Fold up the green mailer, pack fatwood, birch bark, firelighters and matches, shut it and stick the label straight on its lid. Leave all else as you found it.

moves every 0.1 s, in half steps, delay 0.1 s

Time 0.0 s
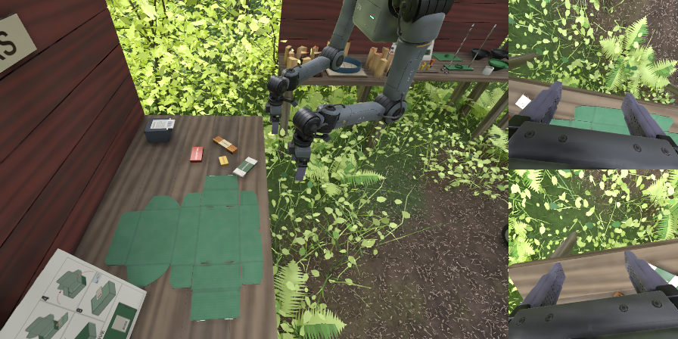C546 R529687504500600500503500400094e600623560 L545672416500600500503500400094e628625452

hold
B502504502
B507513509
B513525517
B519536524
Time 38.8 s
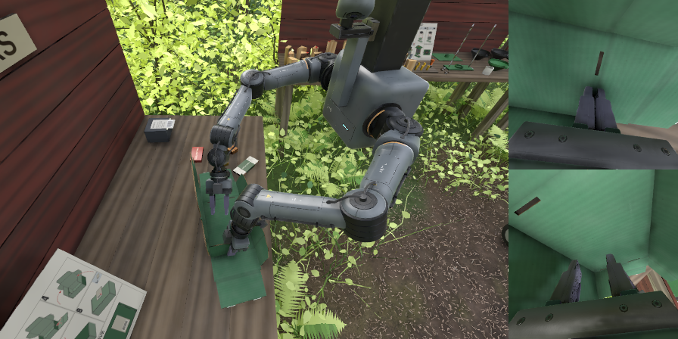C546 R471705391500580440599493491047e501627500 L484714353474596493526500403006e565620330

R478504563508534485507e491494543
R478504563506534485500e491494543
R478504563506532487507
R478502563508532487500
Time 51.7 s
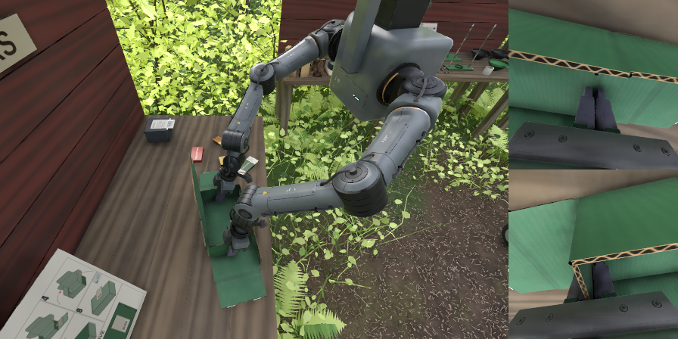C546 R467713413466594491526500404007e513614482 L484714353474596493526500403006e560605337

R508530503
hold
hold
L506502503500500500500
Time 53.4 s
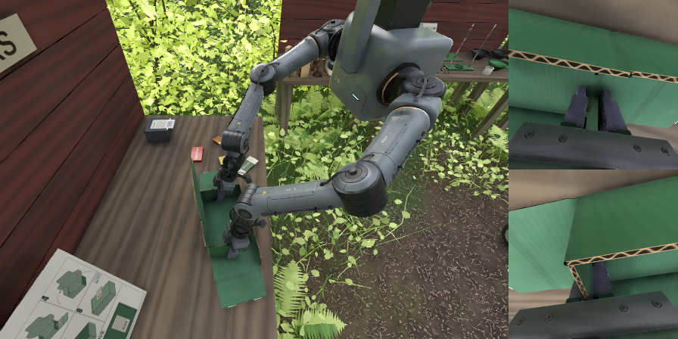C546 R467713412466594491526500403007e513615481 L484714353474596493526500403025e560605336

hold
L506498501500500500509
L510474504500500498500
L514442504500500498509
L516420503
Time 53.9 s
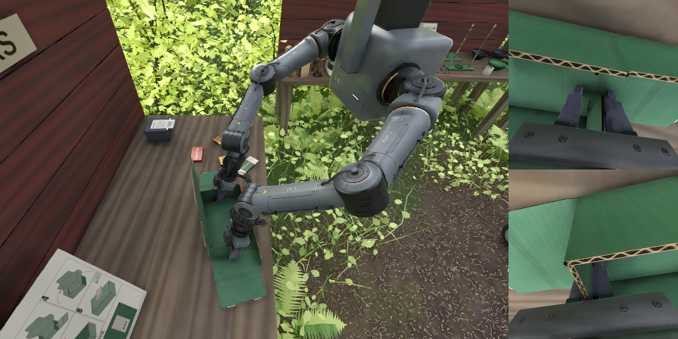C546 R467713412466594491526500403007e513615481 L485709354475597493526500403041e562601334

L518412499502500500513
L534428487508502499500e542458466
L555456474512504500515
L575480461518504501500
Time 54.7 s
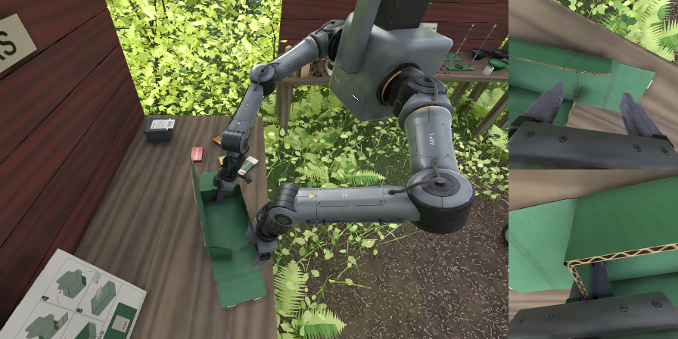C546 R467713412466594491526500403007e513615481 L508690341474596513521519404093e596593317

L557548475512502500500
L532570489506502501500
L509578493e475522506
L473554490
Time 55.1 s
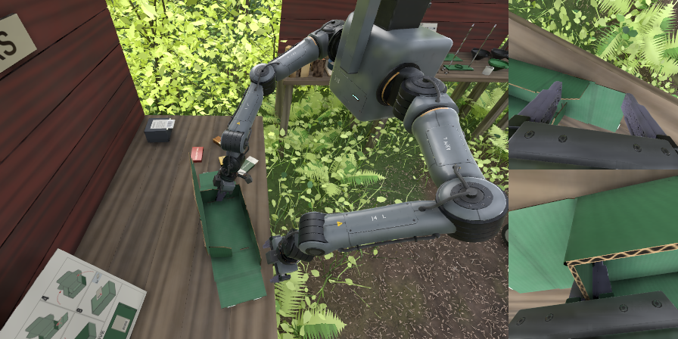C546 R467713412466594491526500403007e513615481 L518702336473594521519527406094e599597317

L442522481
L429504499496498497500
L431496527492498497500
L432492546492498499500
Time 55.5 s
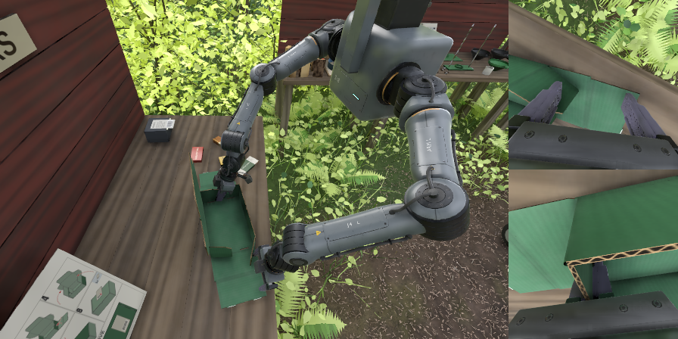C546 R467713412466594491526500403007e513614481 L505707335474595520520525405094e584600322

L440492549492498499500e435500526
L459492556e452496521
L482494564
L512498563
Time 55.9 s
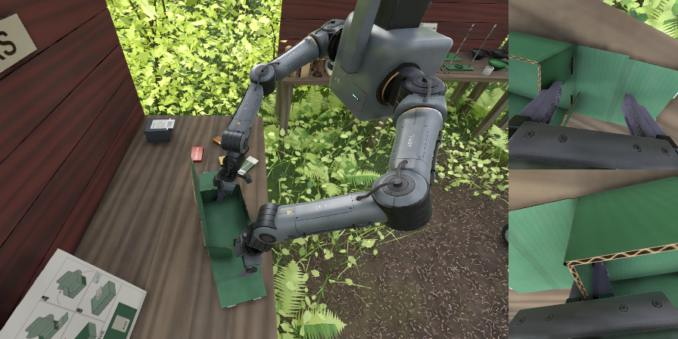C546 R467713412466594491526500404007e513615482 L493705347475596515521521404094e574600326

L534500554
L531504533
hold
L491502480
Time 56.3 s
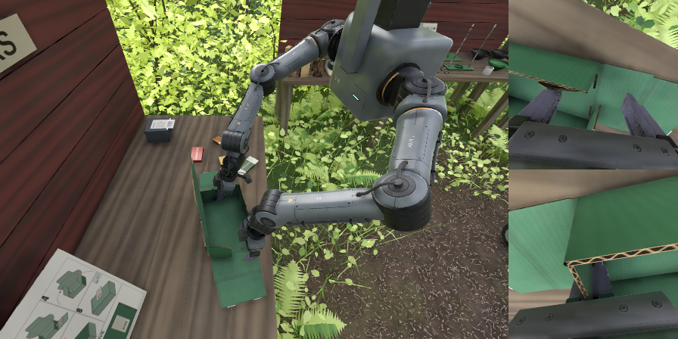C546 R467713412466594491526500403007e513615481 L497705356475596515521521404094e576600325

L473502453
L486504435
L511506431e509494493
L520506453
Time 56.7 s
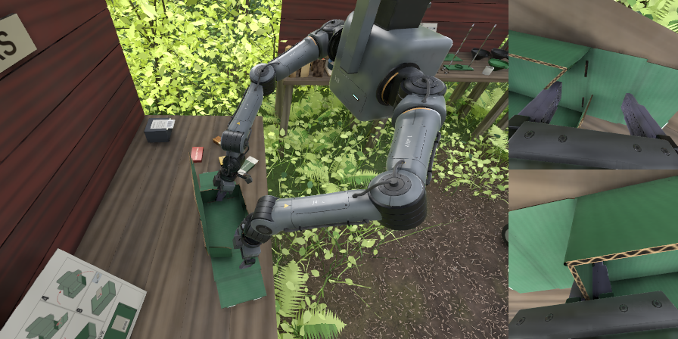C546 R467713412466594491526500403007e513615481 L494705346475595516521521404094e576600325

L511504483
hold
hold
L506498475495498495477
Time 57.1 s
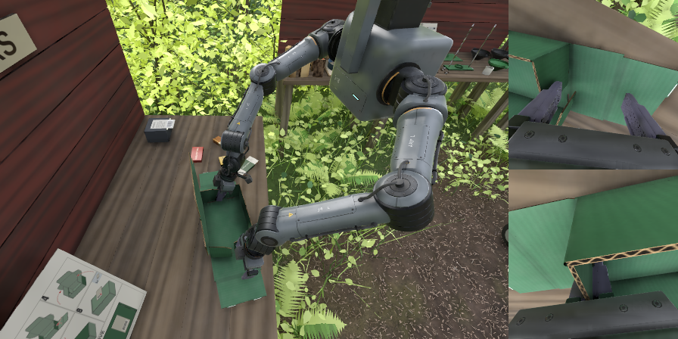C546 R467713412466594491526500403007e513615481 L495705342475596515521521404094e577599325

L507494446489498492460
L508492436487498492460
L510494437487498492460
L510494437489496492500
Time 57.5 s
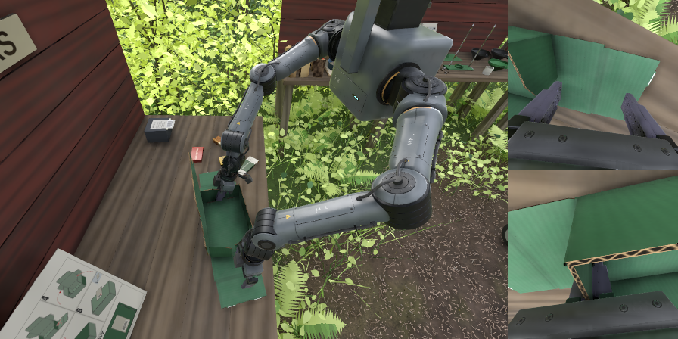C546 R467713412466594491526500403007e513615481 L496704330479598508523513403094e575598326

L510492439489496492500
L510492439487498492500
L507494442487498492460e476488510
L506498464493498495460e485490508
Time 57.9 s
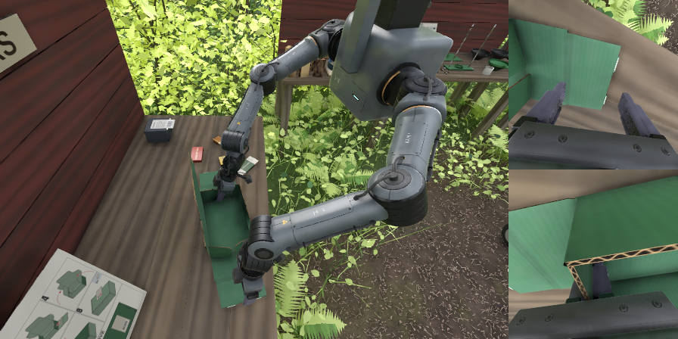C546 R467713412466594491526500403007e513615481 L497702316485599499525502403069e571596327

L504498488498500498460
L508502501500500498460
L504502501500500500460
L504502501500500500463
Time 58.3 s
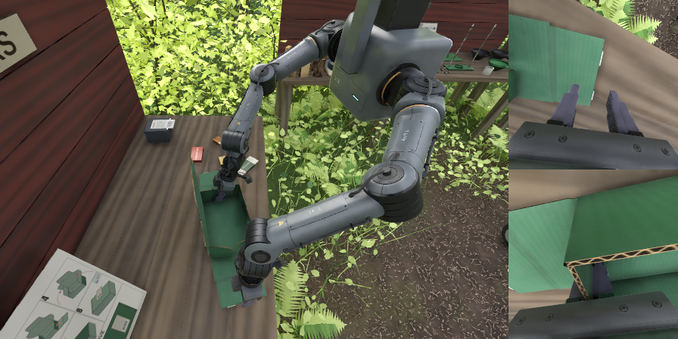C546 R467713412466594491526500403007e513615481 L497701314487599497526500403030e571596327

hold
hold
hold
hold
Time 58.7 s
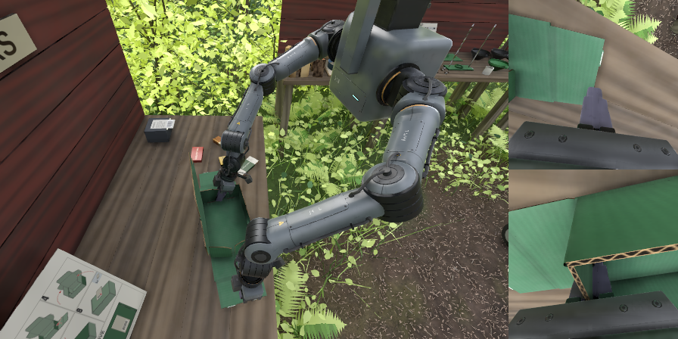C546 R467713412466594491526500403007e513615481 L497701313487599497526500403000e571596327

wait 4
R510528504 L507526491
R510526504 L511548482
L513556480
R508524501 L511552482
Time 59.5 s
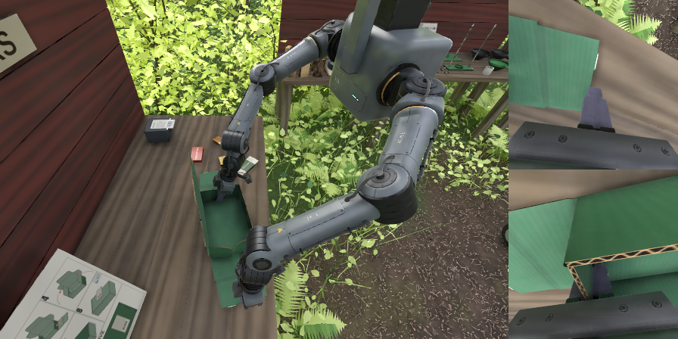C546 R467713412466594491526500403007e513615481 L498709310487599497526500403000e569601329

L507540493
L503524505
L496508514
L497500516
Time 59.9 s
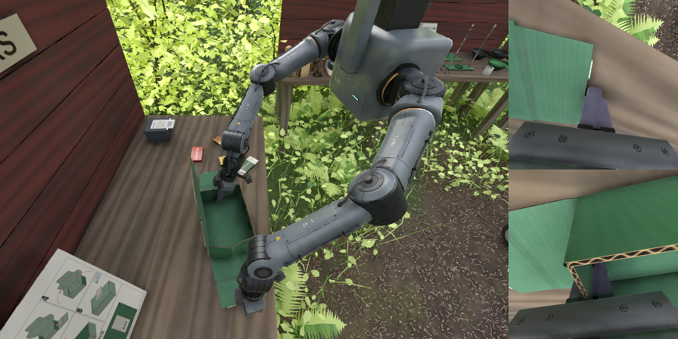C546 R467713412466594491526500403007e513615481 L498715310487599497526500403000e567604331

L499484516502500500500
L499468516506502503500
L497464520515504504500
R508524501498500500500 L496466524525504506500
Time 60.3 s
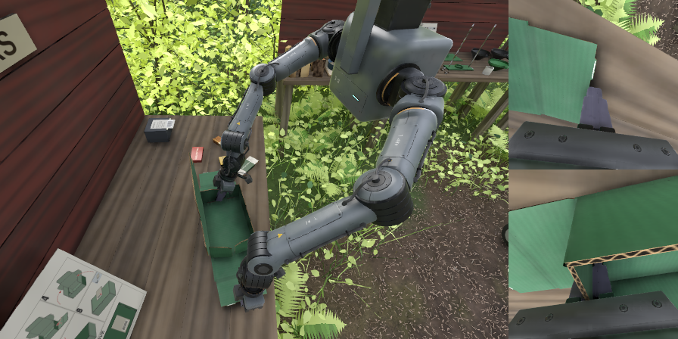C546 R467713412466594491526501404007e513615481 L498709311485599501525504403000e570601329

L496472528531504509500
L495478530535504510500
L494484536537506510500
L491488541535506510500
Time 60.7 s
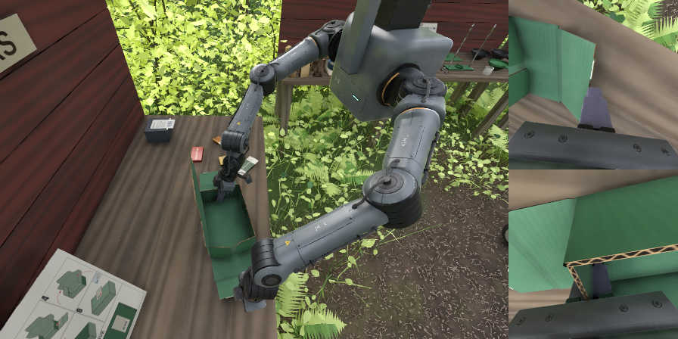C546 R467713412466594491526501404007e513615482 L497703315479595524521528407000e572601327

L489488555533506509500
L485490569531506509500
L484500576525504506500e495508503
R508524501 L487500559517502505500
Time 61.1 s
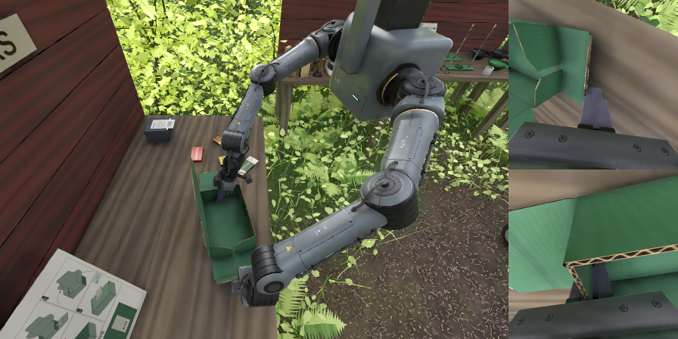C546 R467713412466594491526500403007e513615481 L494700327476586544516549414000e572603328

L495518534506502501500
L503540507496500499500
L507544491485498496500
L508542487477496492500
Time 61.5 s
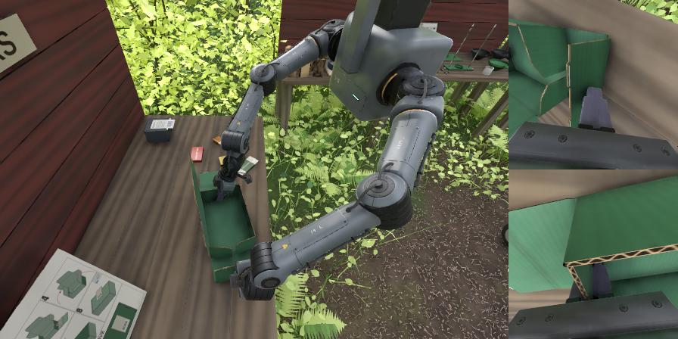C546 R467713412466594491526500403007e513615481 L493706330476588542517546413000e571606329

L505542493473496492500
L507542497475496494500
L503530507483498495500
L500512512
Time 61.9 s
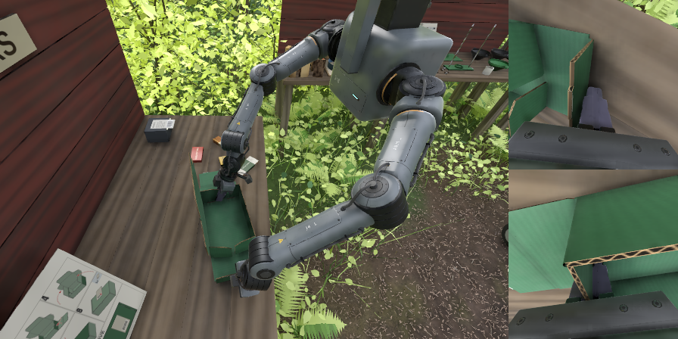C546 R467713412466594491526500403007e513615481 L493714329479594526521530407000e569607331

L498490514
L497476518504500501500
L494462523513502506500
L489456529522506512500
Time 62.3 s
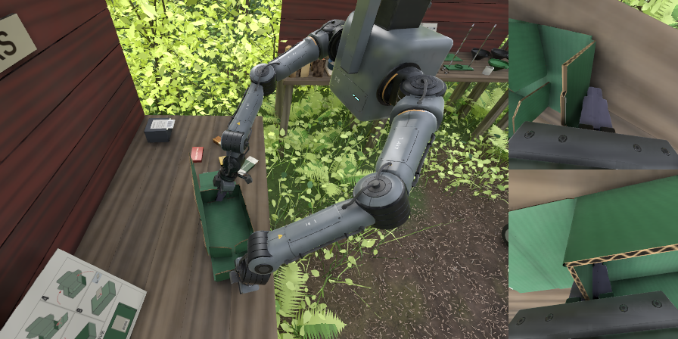C546 R467713412466594491526501403007e513615481 L493709330478593528521532408000e571605329

L486458536526508516500
L481458546529508521500
L482464550529508523500
L482470552527508522500
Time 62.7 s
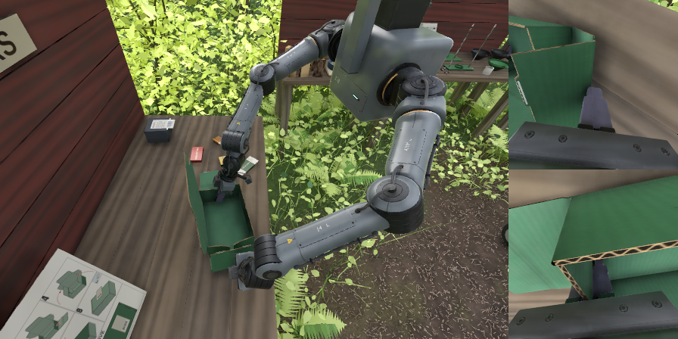C546 R467713411466593490526500403007e513615481 L490700336468583546511551415000e576605326

L484478552521506520500e517506493
L482486550514504516540e513504494
L488496535508502511540
L495506519503500505540
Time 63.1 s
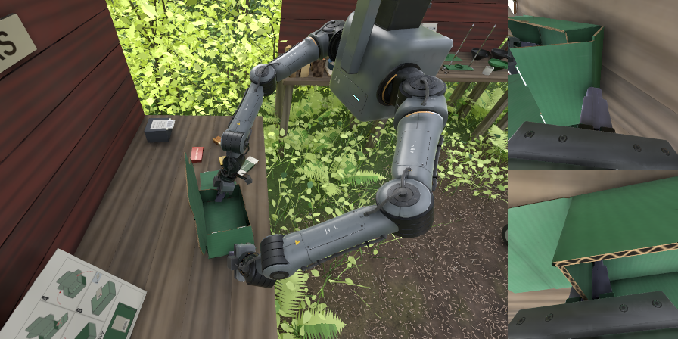C546 R467713412465593491526500403007e513615481 L487695344462573556501561421005e580605324

L498510510500500502540
L503508505500500500540
L506504501500500500539
hold
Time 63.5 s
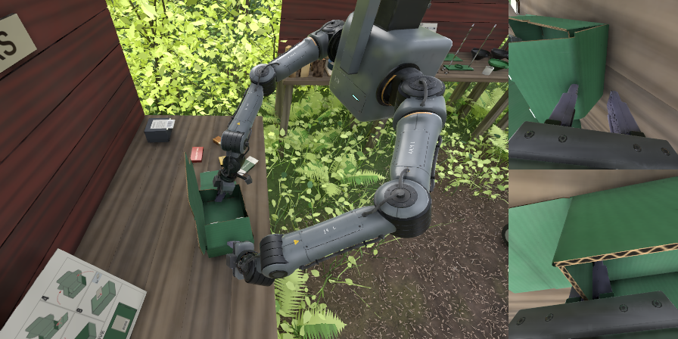C546 R467713412465593490526500403007e513615481 L486696345461573556501561421062e579606325

hold
hold
hold
L495498517498500500500
L486494534498500502500
